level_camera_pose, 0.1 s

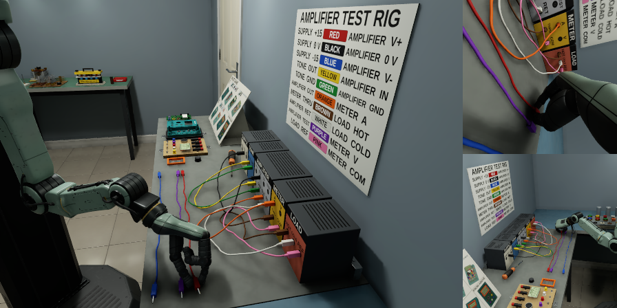R -78 556 470, 20 78 -59, 98 -11 18, 1, tips 16 40 148, 25 69 150, 8 52 82, -14 48 73. Base. Camera 576, 0 44 90, 100 -1 0
R481639368520578441598489518001t500500500i500500500m500500500r500500500 B500500500

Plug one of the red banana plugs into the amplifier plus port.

R481636368520578441598489518010t502495500i497509499m500500505r500500504
